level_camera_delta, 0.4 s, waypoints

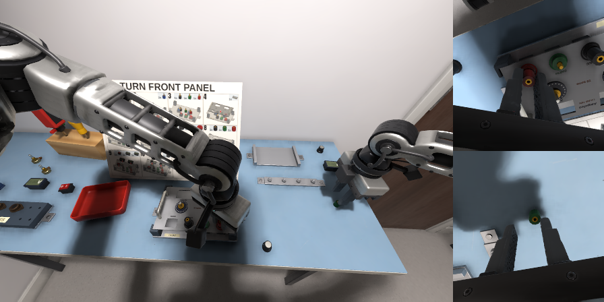R 318 429 248, 0 100 1, -3 1 -100, 30. L -13 407 166, 0 100 1, -81 -1 59, 15. Base. Head 0 46. Camera 472, 0 72 70, 100 0 0

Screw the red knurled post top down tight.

L500500500500519500492 B500500500
